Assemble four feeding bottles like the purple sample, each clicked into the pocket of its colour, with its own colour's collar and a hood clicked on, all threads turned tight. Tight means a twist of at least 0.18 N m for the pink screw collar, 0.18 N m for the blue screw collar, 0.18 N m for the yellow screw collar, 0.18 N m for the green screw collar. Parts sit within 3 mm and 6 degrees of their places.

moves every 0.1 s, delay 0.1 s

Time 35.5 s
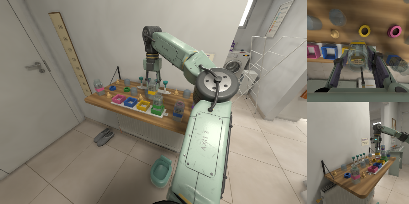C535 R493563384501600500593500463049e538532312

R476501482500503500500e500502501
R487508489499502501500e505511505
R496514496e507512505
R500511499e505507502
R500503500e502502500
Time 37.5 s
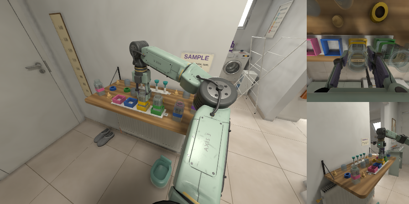C535 R484576378500600501592500460049e543540315

R500514502
R500511502
R500507501
R500505501499500500517
R500504501
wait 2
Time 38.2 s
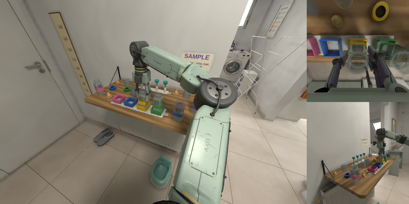C535 R484577378500600500591500460060e543540314

hold
hold
R500498500
R500489500
R500479500
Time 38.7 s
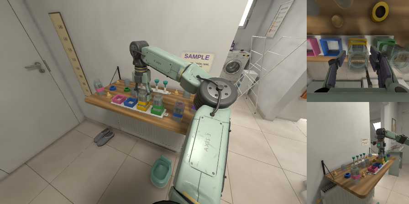C535 R484575378500600500592500460066e543539314

R500471499
R501467498
R509471495
R519480491500500500503
R531490485500501500500
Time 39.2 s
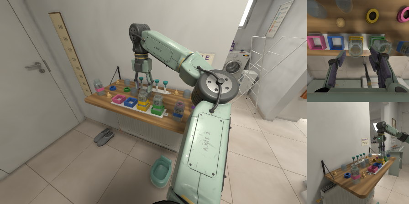C535 R488560375500600500592500460067e541533311

R542498479500501500505
R549500476
R551500475500500500503e539505470
R552501474499501500500e537508469
R552502475
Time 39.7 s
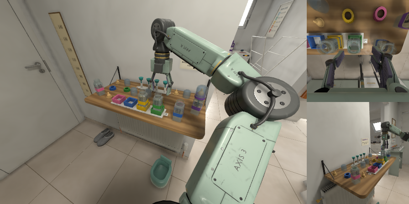C535 R514559362500600501591500458075e562534294

R547501477
R539500480
R527503487
R516507493
R507506497500501499500
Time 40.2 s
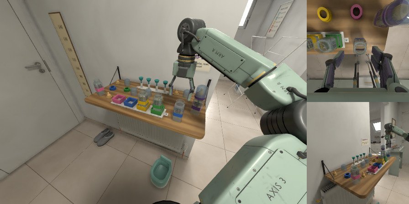C535 R532560353500600500591500458075e573537282

hold
hold
hold
R499510500499500500497
R499521500
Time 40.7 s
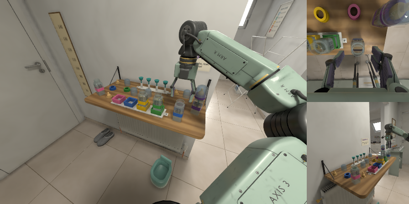C535 R533562353501600500590500457074e574538282

R500528500500500501495
R500529500500499501496
R500525500
R500519500500500500500
R500511500
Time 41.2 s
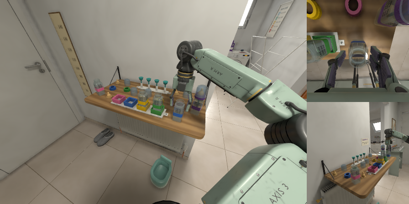C535 R532576353500600500591500458068e578544281

R500505500
hold
hold
R500500500500500500471
hold
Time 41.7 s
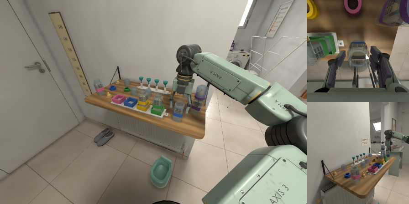C535 R532578353500600500591500458067e578545280

hold
hold
hold
hold
hold
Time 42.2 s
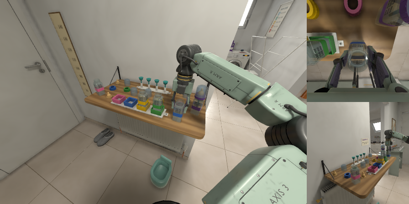C535 R532578353500600500591500458049e578545280

hold
hold
hold
R498491499
R495482498
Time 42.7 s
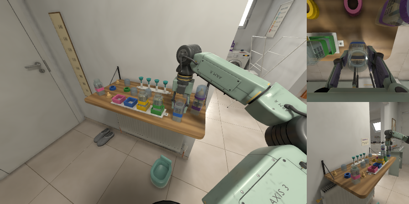C535 R532576353500600500591500458049e578544280

R483479494
R469480491500499500500
R456482490e484486514
R447483493500499500500
R443488502
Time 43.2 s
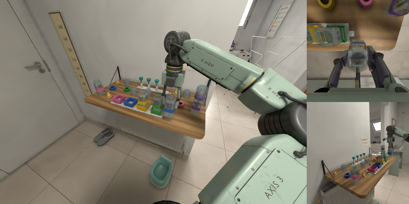C535 R513566349501600500591500459049e570536286

R444493512
R445496520e464500541
R445497524e461506544
R445498525500501501500e456501537
R445497525e452496530
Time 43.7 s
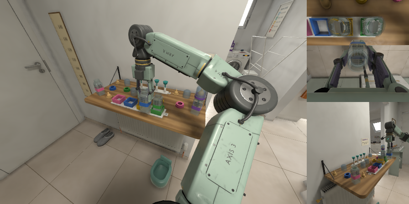C535 R483563359500600499591499459049e549534307

R450498526501501500500e452497526
R458499529e454500522
R471498537
R483496543502499501500
R492498540
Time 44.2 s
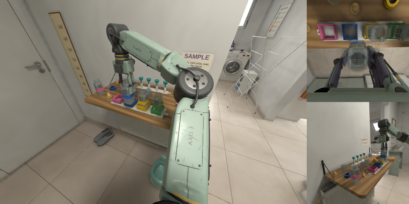C535 R463561377500600499591499458049e523534319

R497503534501499500500
R501510522501499500500
R502514509
R503510503
hold
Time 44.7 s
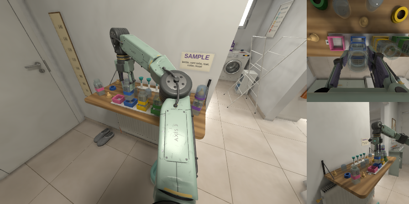C535 R462566387500600500591500459049e516537322

hold
hold
R501510500
R501520500
R501523500
R501521500
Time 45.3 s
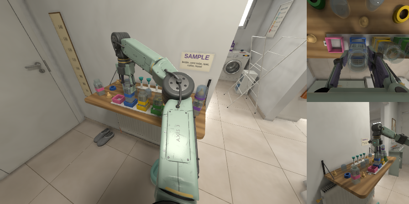C535 R462571387500600500591500459049e520540323

R500515500
R500509501
R500508501
R500511502
R500514502
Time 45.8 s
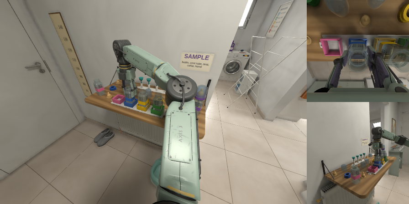C535 R462576387500600500591500459049e521542324

R500516502
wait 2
R500514502
R500511502
R500508501
R500506500500500500517
R500505500
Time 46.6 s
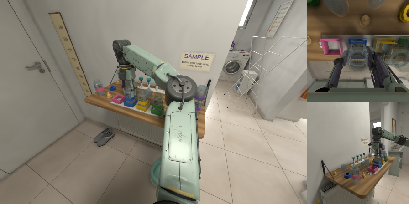C535 R462576387500600500591500460050e521542324

hold
hold
hold
hold
R500498501
R500490500
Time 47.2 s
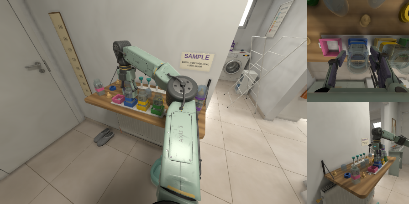C535 R462577387500600500591500459066e521542323

R500480500
R500471500
R499467498
R496473490
R492481481
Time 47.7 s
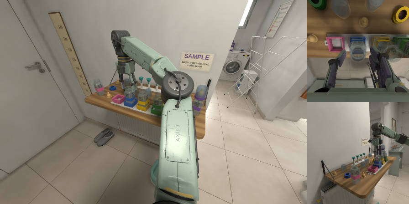C535 R462564386500600500591500459066e516536321

R488482470500500499500
R483479463
R484480463
R486483468e502492494
R490492478
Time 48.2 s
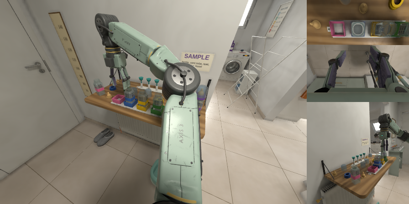C535 R455553369501600501591500460066e518529317

R494500488
R498502495
hold
hold
hold
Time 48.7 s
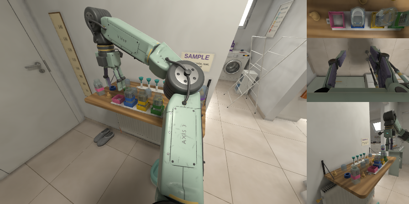C535 R452552364500600500591500460066e519529316

hold
B500502499
B500505497
B500507496
B500509494
R500500499 B500511493
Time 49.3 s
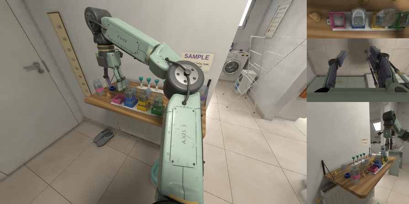C535 R452552364500600500591500460066e519529316

B500514492
B500516491
B500518489
B500520487
B500522486
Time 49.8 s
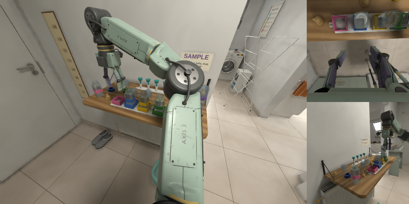C535 R452552364500600500591500460066e519529316

B500524485
B500526485
B501528483
B501529482
B500531481
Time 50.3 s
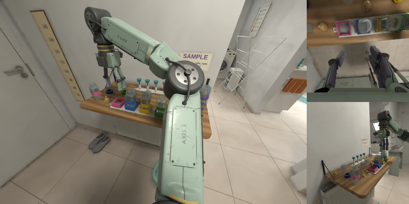C535 R452552364500600500591500460066e519529316

B500533480
B500535478
B501536478
B501538477
B501539476
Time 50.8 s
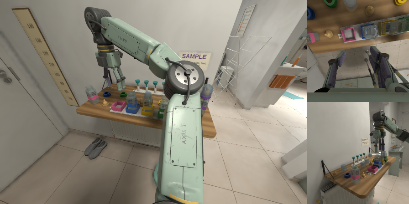C535 R452552364500600500591500460066e519529316

B500540476
B500541475
B501542474
B501542474
B501544473
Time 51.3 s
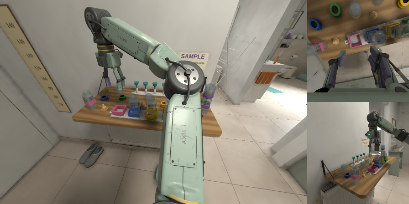C535 R452552364500600500591500460066e519529316

B501544473
B501545473
B501545472
B501545472
B501546472
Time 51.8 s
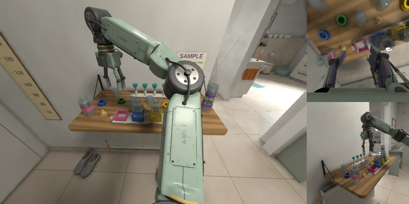C535 R452552364500600500591500460066e519529316

B501546473
B501545472
B501545472
B501546472
B500544473
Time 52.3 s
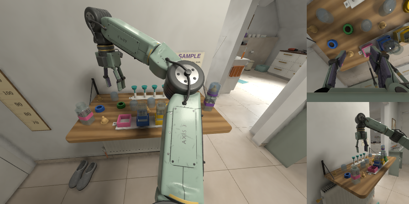C535 R452552364500600500591500460066e519529316

B500544473
R501500500 B501544473
B501544473
B501541475
B501541475
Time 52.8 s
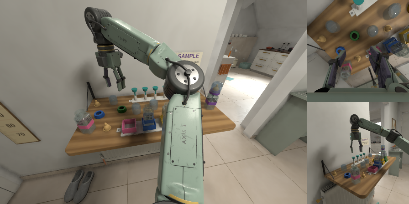C535 R452552364500600500591500460066e519529316

B501540475
B500539476
B500538477
B501537478
B501535479
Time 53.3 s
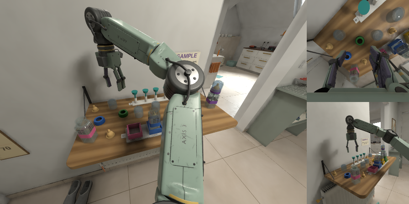C535 R452552364500600500591500460066e519529316

B500533479
B500531480
B500530482
B500529483
B501526484
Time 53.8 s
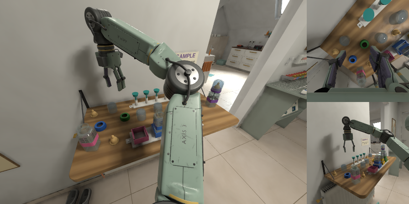C535 R452552364500600500591500460066e519529316

B501524485
B500522487
B500520488
B500518489
B500516490
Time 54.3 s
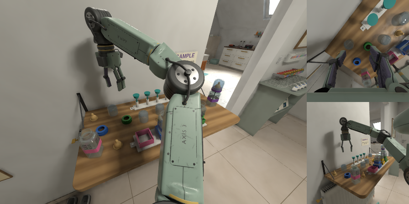C535 R452552364500600500591500460066e519529316

B500513492
B500511493
B500509494
B500507496
B500504498
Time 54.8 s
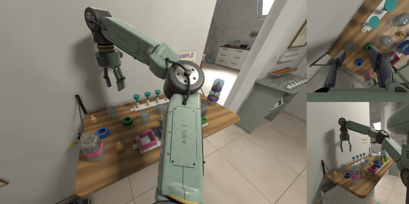C535 R452552364500600500591500460066e519529316

hold
hold
hold
hold
R499497493500498500500
R498495484500496500500
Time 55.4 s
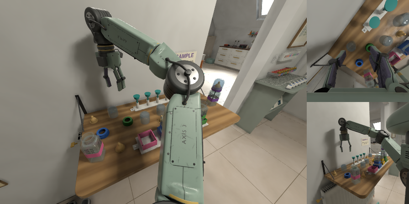C535 R452552364500600500592500460066e519529316

R497500472500493500500e512501498
R496506462500490500504
R495508453500487500500
R494507446499485500507
R493506443499485500500
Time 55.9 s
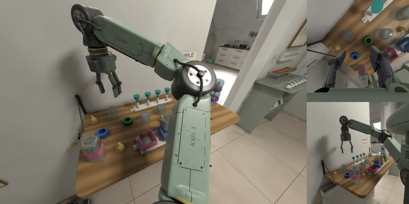C535 R450554344500600501597500477071e528528313

R493507443499485500500
R494509443499485500500e502512508
R494509444499485500500e497517514
R494507450498486500500e494509508
R495504456498488500503e494501503
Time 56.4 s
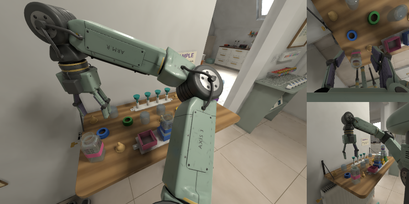C535 R446558314500600501600500505073e529532315

R496506468499492500503
R497508481499495500500
R499506492499497500500
R500502498
hold
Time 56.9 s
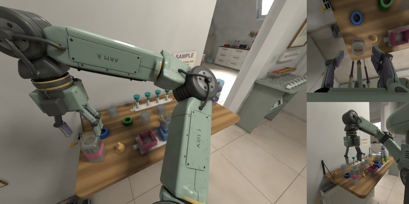C535 R445561302500600500599500516076e528532316

hold
R500510500500501500497
R500521499500501500493
R500528500
R501530500499500500500
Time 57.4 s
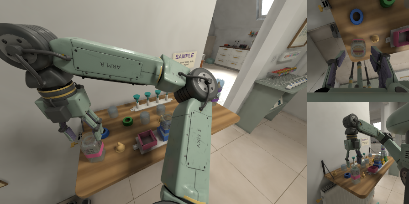C535 R445569302500600500599500516069e530535317

R501526500e503513506
R500518500e502510505
R500511500e501505502
R500505500e501502501
hold
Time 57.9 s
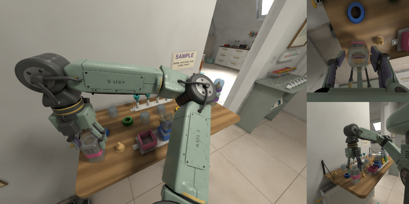C535 R445578302500600499599500515069e531539319

R500500500
R500501500500500500470
R500500500
hold
hold
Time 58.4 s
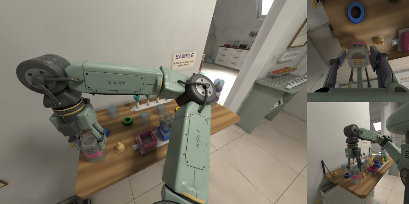C535 R445578302500600499599500515056e531539319

hold
hold
hold
hold
hold
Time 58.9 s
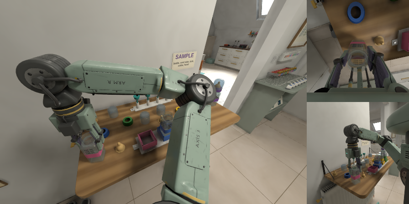C535 R445578302500600499599500515049e531539319

hold
R501490500
R505480501500499500500
R516476505500496500500
R527477510500494500500
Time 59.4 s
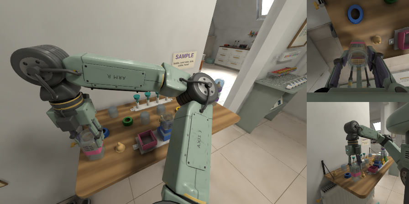C535 R448571303500600500598500518049e533538318

R536479512500493500500e525512496
R541483513500493499500e529513493
R547489515500492499500e540507481
R554494517500491499500e551500466
R556496517500492499500e553496457
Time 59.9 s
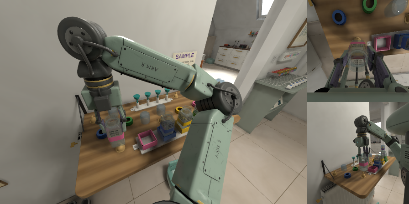C535 R472563310499600499595501532049e553542309

R553496516500493499500e545496457
R542497513500493499500e532498465
R529500509500495499500e521497473
R516508506e514500483
R506514502501499500500
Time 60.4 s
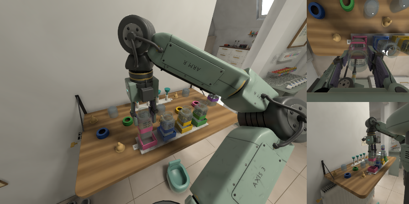C535 R492563316500600499591500541049e570541292

R501510501
R500503501500500500500
hold
hold
R500510499
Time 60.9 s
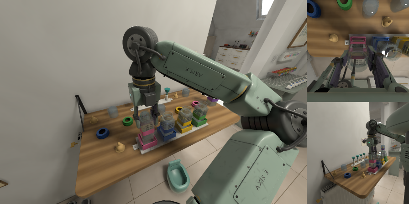C535 R492566317500600500591500542049e571543291

R500519499
R500522500
R500520500
R500515500e504504497
R500509501e503497494
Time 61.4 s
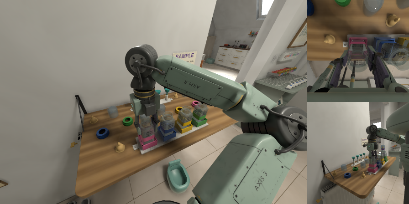C535 R492576316500600500591500542049e573547291

R500508500e503495492
R500511501e503496492
R500514501
R500516501
hold
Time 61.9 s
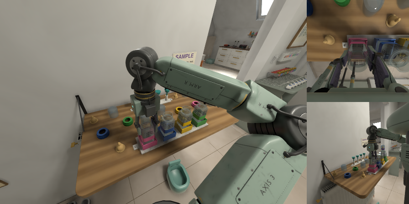C535 R493576317500600500591500542049e573544289

hold
R500512500
R500508500
R500504499
R500501499500500500517
R500500499
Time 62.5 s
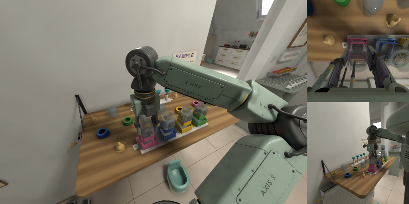C535 R493576317500600500591500542049e573543288

hold
hold
hold
hold
R500498500
